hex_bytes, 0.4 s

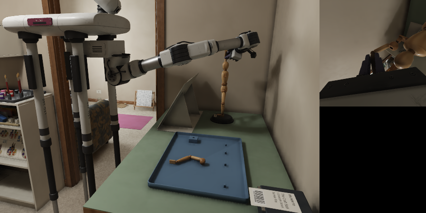R 389 92 1366, -25 39 89, -23 87 -44, 14. Base. Camera 477, 0 28 96, 100 1 0

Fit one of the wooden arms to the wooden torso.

80E7FE7F8800800800FF3800800800
